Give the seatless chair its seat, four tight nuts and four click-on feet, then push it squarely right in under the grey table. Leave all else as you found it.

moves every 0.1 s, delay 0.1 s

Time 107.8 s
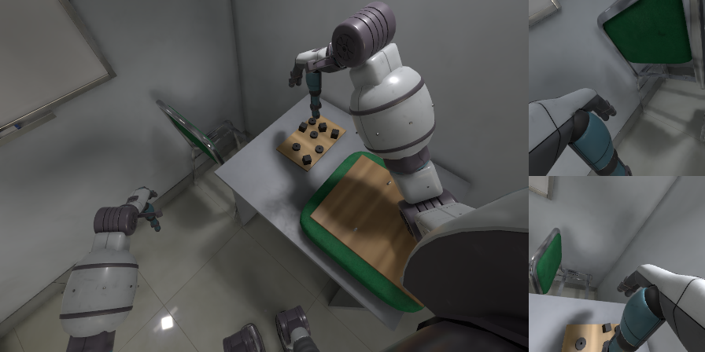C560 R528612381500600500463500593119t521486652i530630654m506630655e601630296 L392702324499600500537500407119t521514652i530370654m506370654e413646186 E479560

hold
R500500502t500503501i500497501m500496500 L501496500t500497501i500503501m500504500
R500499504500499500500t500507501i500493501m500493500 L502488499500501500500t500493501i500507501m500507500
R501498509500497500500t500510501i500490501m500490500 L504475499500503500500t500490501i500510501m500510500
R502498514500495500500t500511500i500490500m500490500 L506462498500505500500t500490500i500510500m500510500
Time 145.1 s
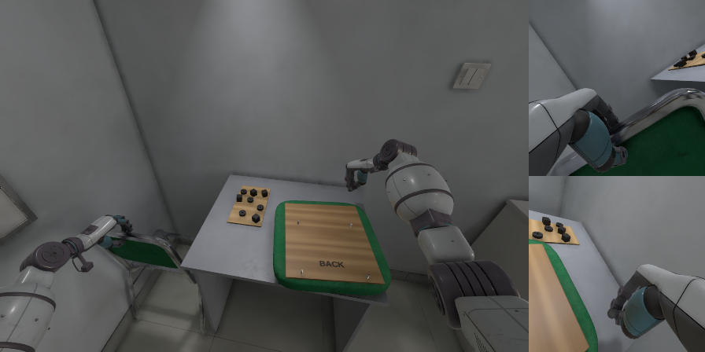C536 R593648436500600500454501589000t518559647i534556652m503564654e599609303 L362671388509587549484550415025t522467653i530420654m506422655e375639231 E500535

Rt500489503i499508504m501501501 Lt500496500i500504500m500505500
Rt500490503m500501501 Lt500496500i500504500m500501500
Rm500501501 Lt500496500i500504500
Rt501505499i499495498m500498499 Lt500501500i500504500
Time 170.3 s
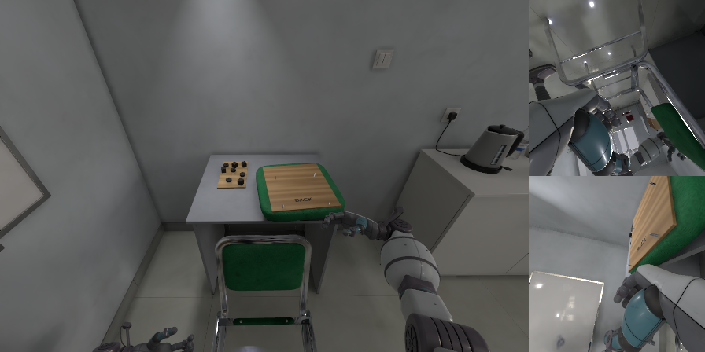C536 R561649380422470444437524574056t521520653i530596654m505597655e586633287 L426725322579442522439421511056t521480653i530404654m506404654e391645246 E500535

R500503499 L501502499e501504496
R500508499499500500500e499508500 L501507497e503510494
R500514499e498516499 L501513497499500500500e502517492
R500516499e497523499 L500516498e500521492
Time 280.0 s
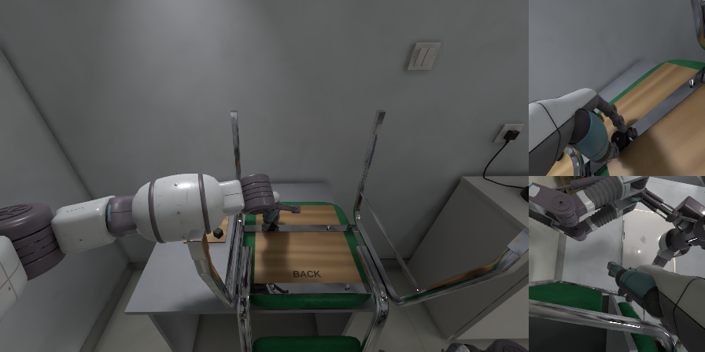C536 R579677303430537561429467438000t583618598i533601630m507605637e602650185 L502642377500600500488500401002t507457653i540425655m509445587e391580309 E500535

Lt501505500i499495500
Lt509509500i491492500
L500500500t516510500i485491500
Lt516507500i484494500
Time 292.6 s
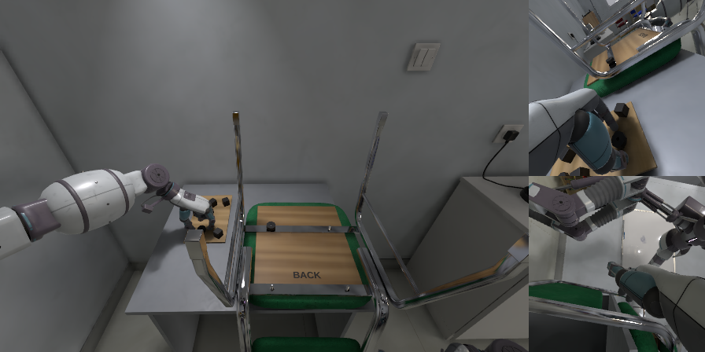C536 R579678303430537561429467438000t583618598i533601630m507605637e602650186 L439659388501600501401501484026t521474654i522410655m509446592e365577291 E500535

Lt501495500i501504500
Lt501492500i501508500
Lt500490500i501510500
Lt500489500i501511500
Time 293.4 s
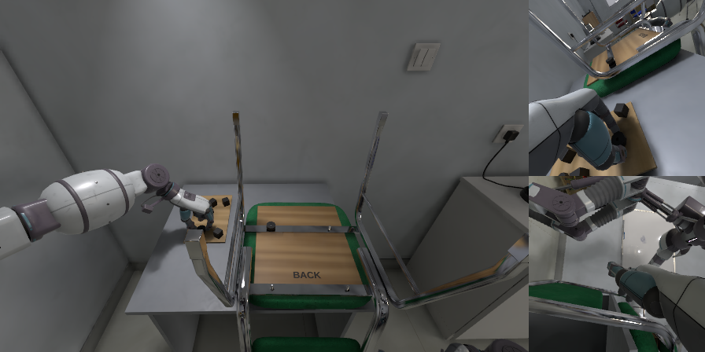C536 R579678303430537561429467438000t583618598i533601630m507605637e602650186 L439659387501600501401501484012t522465653i523419654m509446591e365577291 E500535

Lm500500496
Lm500500496
Lm500500496
Lt502484496m500500496
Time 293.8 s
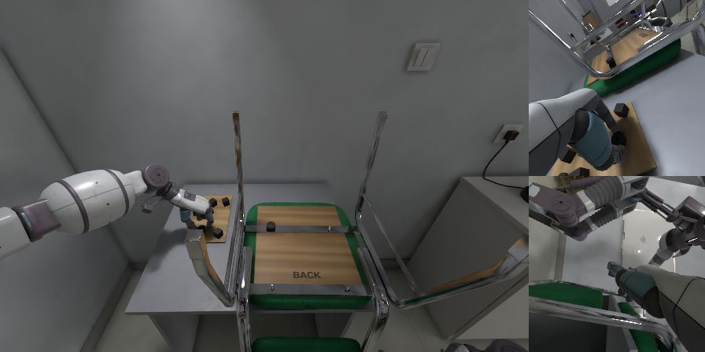C536 R579678303430537561429467438000t583618598i533601630m507605637e602650186 L439659388501600501401501484011t521464653i523420654m509446586e365577291 E500535

hold
L500495500m500500496
L500488499500501500500
L501475498
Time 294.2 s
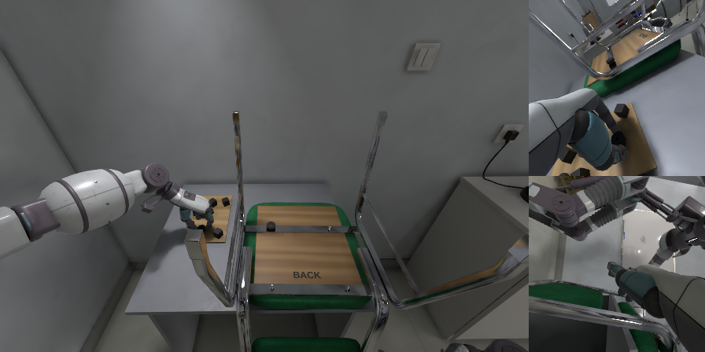C536 R579678303430537561429467438000t583618598i533601630m507605637e602650186 L439658387501600501401501485011t522464653i523420654m509446581e365577290 E500535

L503462495500502500500m500499498
L506451492500503500500e490477498
L509448487500505500500e490475498
L513448484500506500500e492478499
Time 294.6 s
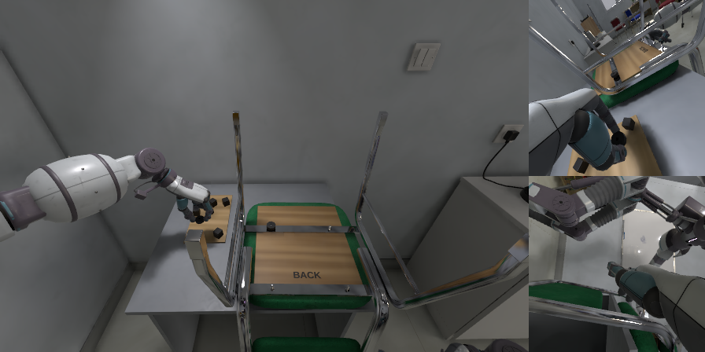C536 R579678303430537561429467438000t583618598i533601630m507605637e602650186 L441641385500600501401501488011t522464653i523420654m509445579e362571289 E500535

L517451481499507500500e494481499
L524456478499509500500e498484502
L531462476499510500500e502487505
L537469474499511500500e506489509
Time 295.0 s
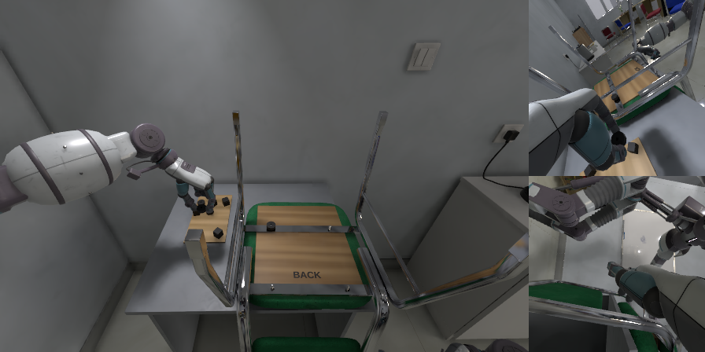C536 R579678303430537561429467438000t583618598i533601630m507605637e602650186 L449621377500600502400500499011t522464653i523420654m509445579e359562289 E500535

L540472473499512500500
L542474472499513499500
L543475471499512499500
L544481472499510500500e516493516
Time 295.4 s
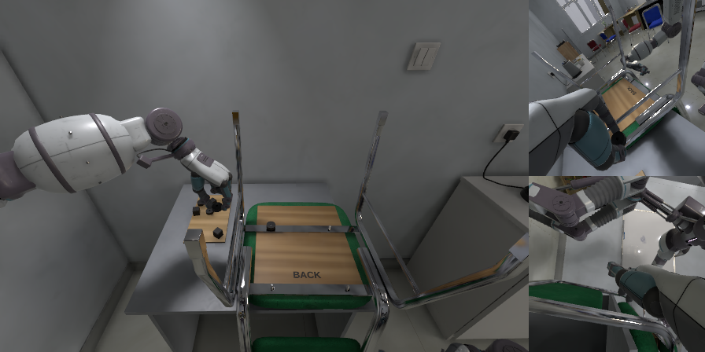C536 R579677303430537561429467438000t583618598i533601630m507605637e602650185 L463611367501600501401500514011t522464653i523420654m509445579e362558293 E500535

L546488473499508500500e518494517
L548497475499506500500e519499517
L549506475e521506517
L550511476e522506517
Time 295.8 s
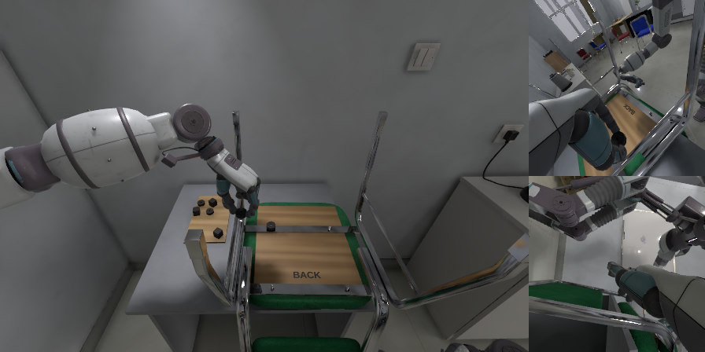C536 R579678303430537561429467438000t583618598i533601630m507605637e602650186 L485606354500600500404500527011t522464653i523420654m509445579e369556300 E500535

L550512476500501499500e522506516
L550512476e525506517
L551513476e528507518
L551513476e531507518
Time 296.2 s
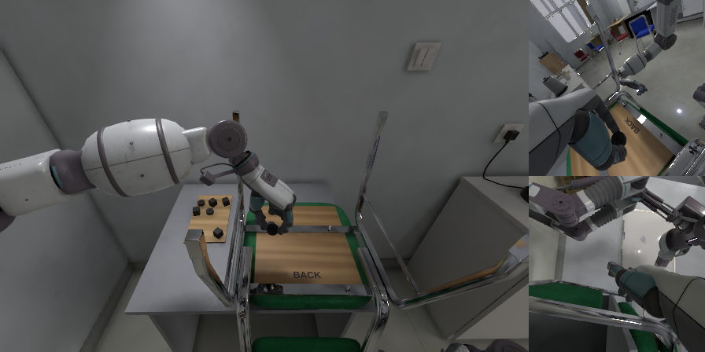C536 R579678303430537561429467438000t583618598i533601630m507605637e602650186 L506611345500600500404500528011t522464653i523420654m509445579e379559308 E500535

L550513476500501499500e533507518
L550512476e535507517
L550513477e537508517
L551513479e540507516
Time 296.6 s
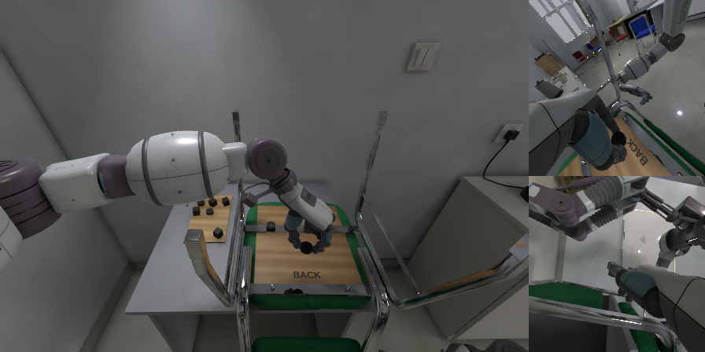C536 R579678303430537561429467438000t583618598i533601630m507605637e602650185 L527616335500600500404500528011t522464653i523420654m509445579e393561316 E500535

L551516481e543509515
L548518486e541510512
L540523490e536513509
L528522494
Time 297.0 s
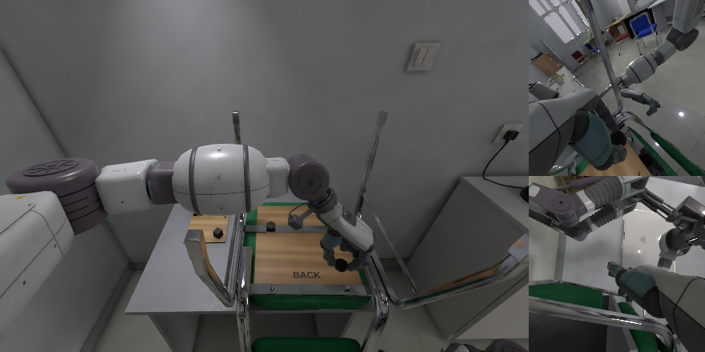C536 R579678303430537561429467438000t583618598i533601630m507605637e601650186 L548624328500600500404500529011t522464653i523420654m509445579e411565322 E500535

L515519497
L506511499
hold
L500501500
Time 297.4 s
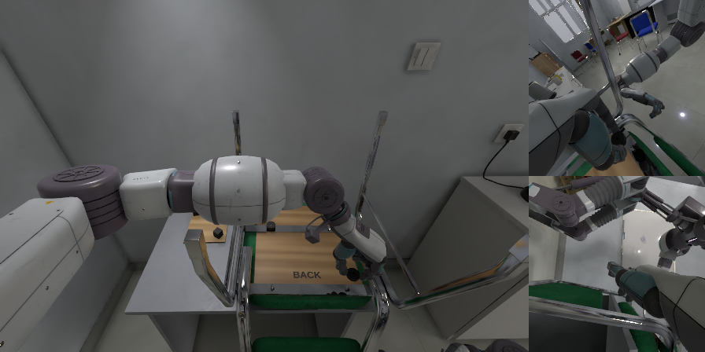C536 R579678303430537561429467438000t583618598i533601630m507605637e602650185 L554630327501600500404501528011t522464653i523420654m509445579e419569323 E500535

hold
hold
L499505500
L497512499
L497517498
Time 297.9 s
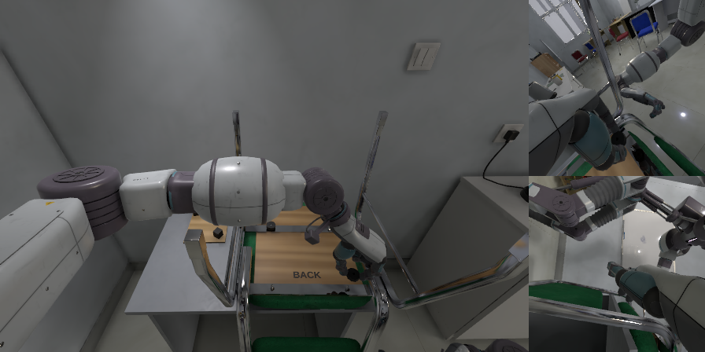C536 R579678303430537561429467438000t583618598i533601630m507605637e602650185 L554630327501600500404501528011t522464653i523420654m509445579e418570323 E500535

L497518497
L498514498
hold
hold
